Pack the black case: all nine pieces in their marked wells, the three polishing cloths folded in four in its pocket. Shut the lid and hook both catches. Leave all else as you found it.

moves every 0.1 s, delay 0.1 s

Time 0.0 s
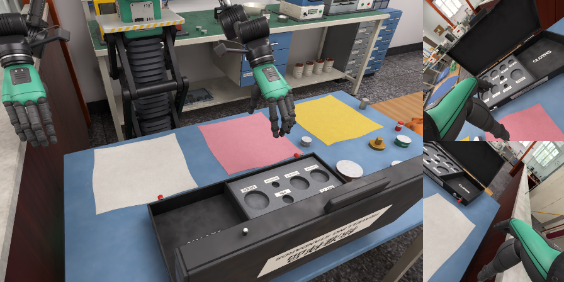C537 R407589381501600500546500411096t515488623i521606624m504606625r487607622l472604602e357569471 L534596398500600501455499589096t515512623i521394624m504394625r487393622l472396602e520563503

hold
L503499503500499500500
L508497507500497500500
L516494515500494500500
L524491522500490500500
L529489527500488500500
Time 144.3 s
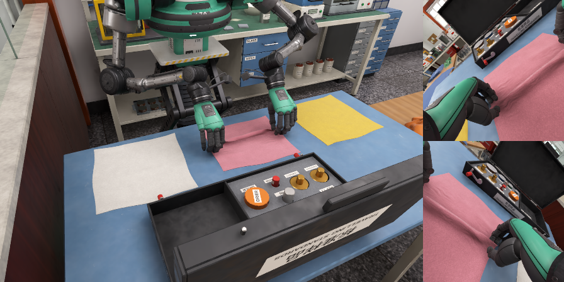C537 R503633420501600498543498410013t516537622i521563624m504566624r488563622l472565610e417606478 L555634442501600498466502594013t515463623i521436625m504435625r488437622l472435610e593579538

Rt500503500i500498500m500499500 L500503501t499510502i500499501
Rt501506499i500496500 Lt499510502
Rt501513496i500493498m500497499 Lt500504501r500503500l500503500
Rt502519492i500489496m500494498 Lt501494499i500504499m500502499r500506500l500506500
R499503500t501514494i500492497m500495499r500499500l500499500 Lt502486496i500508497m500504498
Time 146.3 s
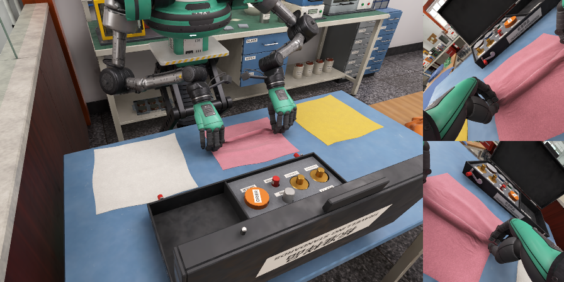C537 R503633421501600498543498410000t517545621i521559625m504559624r488556622l473558609e417606478 L555634443500600498466502594000t516457622i520442625m504444624r488446622l472444610e593579538

Lt503476488i500517494r500501500
Lm500507497l500502500
Lt503475487i499517493
Lt502475487i497518493r500501500
Lr500501500l501501500
L500504500
Lt503475487m501505498r500501500
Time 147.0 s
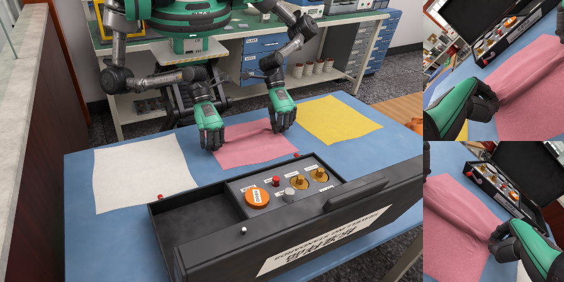C537 R503633421501600498543498410000t517545621i521559625m505559624r488555622l473558609e417606478 L555634443500600498466502594000t516456622i520442625m504447623r488448622l472446610e593579538

hold
hold
R500502500 L501502500t503474487i500519492
R500500500 L501500501
R500497500i499483493 L501497500l500501500
R500494500l500499501 L500494500m500506497r500501500
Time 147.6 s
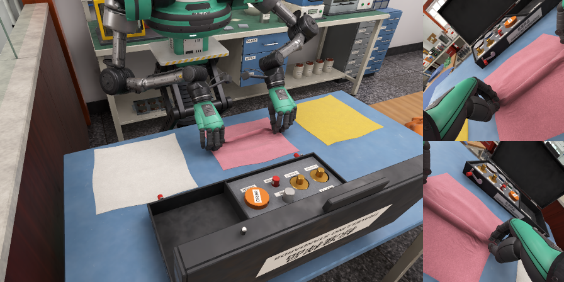C537 R503632421501600499543499410000t517546621i521560625m505559624r488555622l473558609e417606478 L555633443500600499466501594000t518456622i523442626m505447624r488448622l473446610e593579538

R500491500 L500491500t501474486
R500489500l500499500 L500489501i496520492
R500488500t503523488 L500488500
R500488500i497483493r500499500 L500488500l500501500
R499488500 L500488500t502474486r500501500
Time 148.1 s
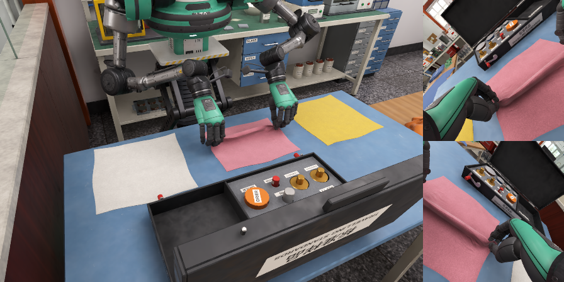C537 R503627421501600499543499410000t516547621i523559625m505558624r488555622l473556609e418606477 L555628443500600499466501594000t517455622i521442626m504448623r488449622l473447610e594578538

R500488500m500493498 L500488500i499521491
R500489500i499482493 L500489500m501505498
R500491500t504522488 L501491500
Ri499481493l500499500
R500498500 L500498500
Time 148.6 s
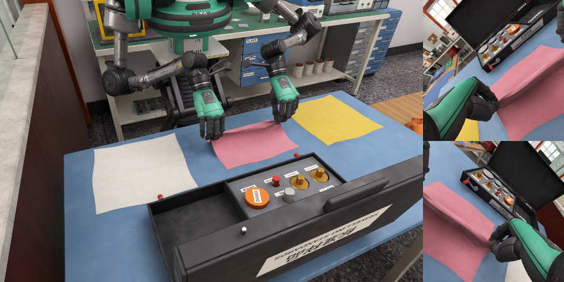C537 R503622421500600499543499410000t515547621i521560625m504557624r488554622l473556609e419606475 L555623443500600499466501594000t517455622i518441626m505448623r488450622l473448610e595576537

Rm500493497r500499500
Rt505523487i500481492
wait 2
R500496500 L500497500
R500492500 L500492500
R500484499499500500500 L500484499499500500500
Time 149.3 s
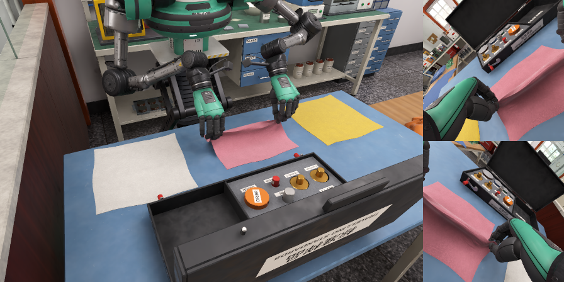C537 R503621421500600499543499410000t515547621i521559625m504557624r488553622l473556609e420606475 L555623443500600499466501594000t517455622i518441626m505448623r488450622l473448610e595576537

R501479498499500499500 L501478498
R502474496498500499500 L502474496498500499500
R502473494497500499500 L503473495497500498500
R503473492496500498500 L503474492496501498500
R505475489496500498500 L504474489495501498500e504493493
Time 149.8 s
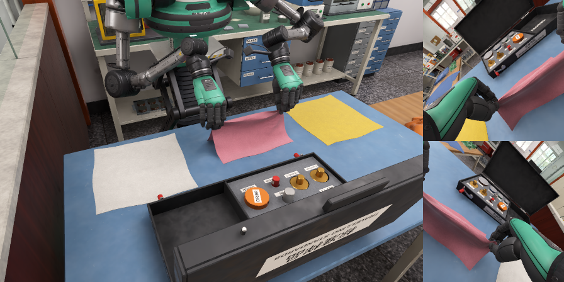C537 R504609418502600495543495410000t515547621i521559625m504557624r488553622l473556609e424606470 L556610441502600495466505594000t517455622i518441626m505448623r488450622l473448610e597574535

R506477486496500498500 L505476486495500499500
R507479483496500498500 L507479484496500499500
R508483480496500498500 L509483481496500499500
R509486478496500498500 L510486478497500498500
R509490477 L509490477498500499500
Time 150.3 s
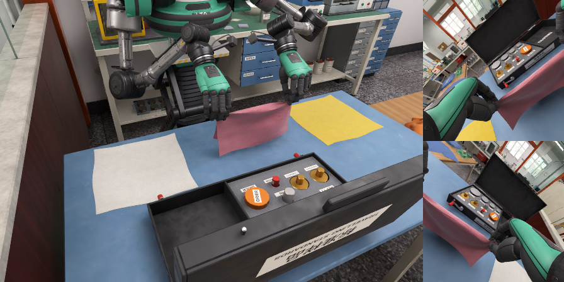C537 R507599411505599489543487411000t515547621i521559625m504557624r488553622l473556609e429604464 L559600433504599488467513594000t517455622i518441626m505448623r488450622l473448610e598572531

R509492478 L509493478
R507496483 L507496484499500500500
R505498490 L505497490
R502499496 L502499495
R500499499 L500499499
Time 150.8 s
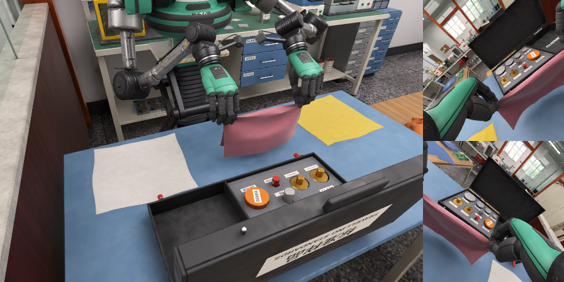C537 R511596401506599487543485411000t515547621i521559625m504557624r488553622l473556609e435601458 L564597423505599486467515593000t517455622i518441626m505448623r488450622l473448610e596573524

hold
hold
hold
hold
hold
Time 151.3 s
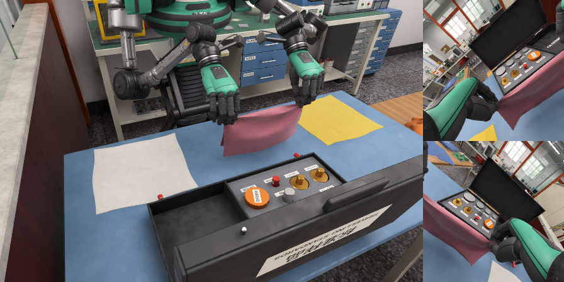C537 R511596401506599486543485411000t515547621i521559625m504557624r488553622l473556609e435601458 L563597423505599486467515593000t517455622i518441626m505448623r488450622l473448610e596573524

hold
hold
hold
hold
hold
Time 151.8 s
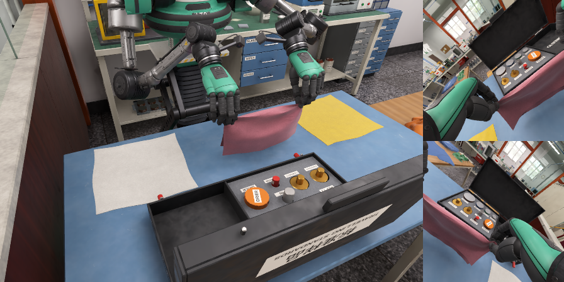C537 R511596401506599486543485411000t515547621i521559625m504557624r488553622l473556609e435601458 L563597423505599486467515593000t517455622i518441626m505448623r488450622l473448610e596573524

hold
hold
hold
hold
hold
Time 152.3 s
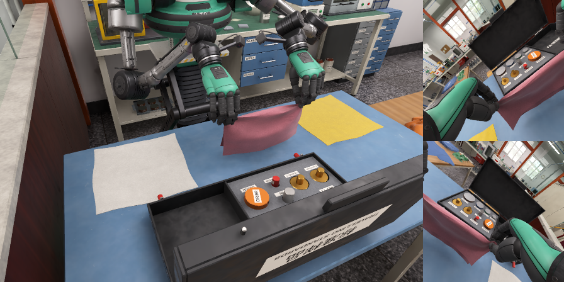C537 R511596401506599486543485411000t515547621i521559625m504557624r488553622l473556609e435601458 L563597423505599486467515593000t517455622i518441626m505448623r488450622l473448610e596573524

hold
hold
hold
R500500499 L501500499
R501501498 L501502498
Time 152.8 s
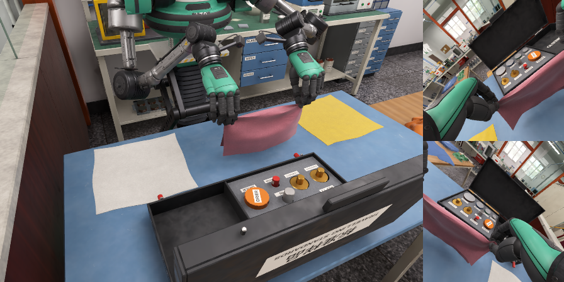C537 R511596401506599486543485411000t515547621i521559625m504557624r488553622l473556609e435601458 L563597423505599486467515593000t517455622i518441626m505448623r488450622l473448610e596573524

R501504496 L501504496
R501507496 L501508496
R500512499 L500511499
R499514503499500499500 L498514503499500500500
R496515509498500499500e485504510 L497515508498500499500
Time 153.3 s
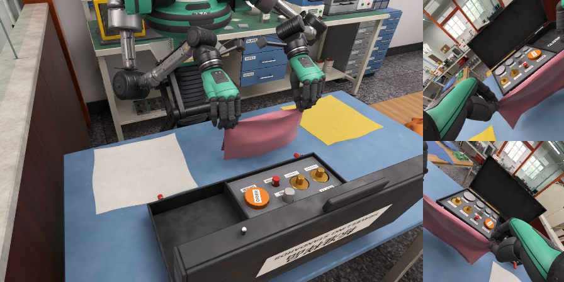C537 R512599400506599486543485411000t515547621i521559625m504557624r488553622l473556609e434602459 L564600422505599486467515593000t517455622i518441626m505448623r488450622l473448610e595574524

R495515512498500499500 L495515512498500499500
R494515514497500499500 L494514514497500499500
R494515515497500498500 L494514514496500499500
R494514515496500498500 L494514515496500499500
R494514515496500498500 L494514515496500498500
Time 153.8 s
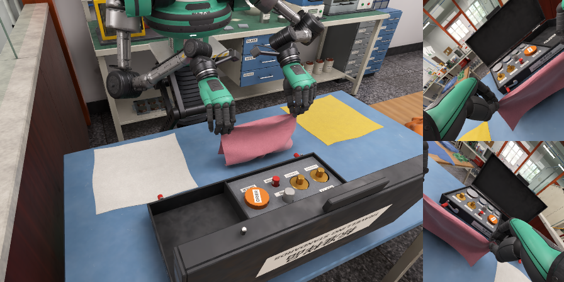C537 R509607405509598482542480411000t515547621i521559625m504557624r488553622l473556609e426604466 L562608427506598481467520592000t517455622i518441626m505448623r488450622l473448610e595576531

R494514515496500498500 L494514514496499498500e501499515
R494514515496500498500 L494514514496499498500
R494515514496500498500 L494514514496500499500
R494515514496500498500 L494515515496500499500
R494514515496500498500 L494515515496500498500
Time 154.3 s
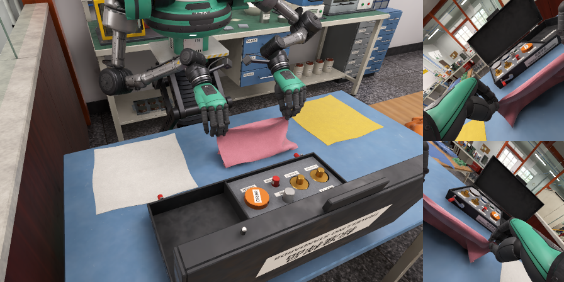C537 R507614413512596475541472413000t515547621i521559625m504557624r488553622l473556609e416606476 L559615434509596474468528591000t517455622i518441626m505448623r488450622l473448610e595576540

R494514515496500498500 L494515515496500498500
R494514515496500498500 L494514515496500499500
R494514515496500498500 L493514515496500499500
R494513515497500499500 L494513515497500499500
R493513515497500499500 L494513515497500499500
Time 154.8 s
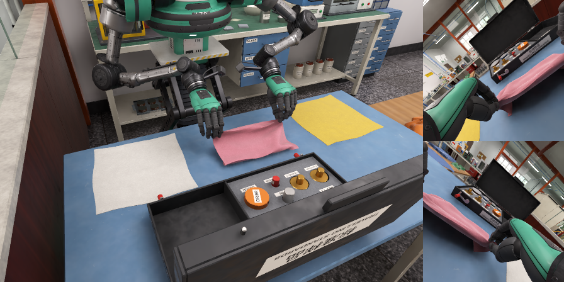C537 R503622421516593468540464416000t515547621i521559625m504557624r488553622l473556609e406604487 L555623443512593466468536588000t517455622i518441626m505448623r488450622l473448610e594577549

R493512516 L493512515498500499500
R493512516498500499500e486495512 L493512516498500499500
R493510515 L494510515
R494509514 L494508514
R495506512 L495506512
